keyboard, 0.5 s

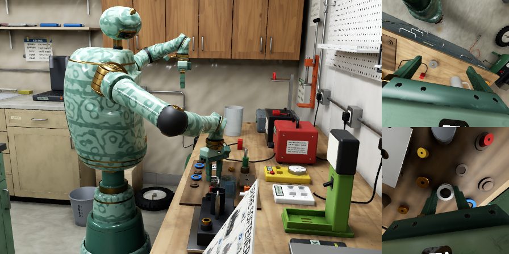R 95 518 1287, 0 100 0, -78 0 -63, 39. L -41 232 1830, 0 100 0, -4 0 100, 110. Base. Camera 542, 0 24 97, 100 -1 0

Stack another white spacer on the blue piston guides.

R> a1 r16 s1 e1 x6
